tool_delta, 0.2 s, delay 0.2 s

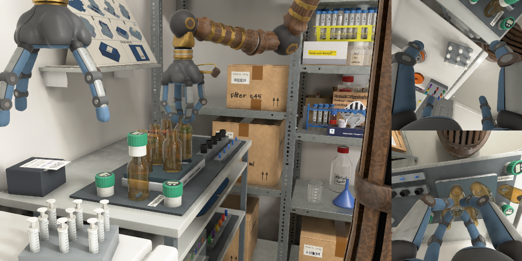R -38 207 1122, 0 100 0, -95 0 -32, 26, tips 0 -23 177, 23 0 178, 0 23 177, -23 0 177. L -254 107 667, 0 100 0, 50 0 87, 195, tips 0 110 179, 110 0 179, 0 -110 179, -110 0 179. Base. Camera 398, 0 22 98, 100 -1 0

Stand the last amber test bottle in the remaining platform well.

R499500515500500500485t500509495i487500493m500487493r513499494 L500500500500500500500 B500500500
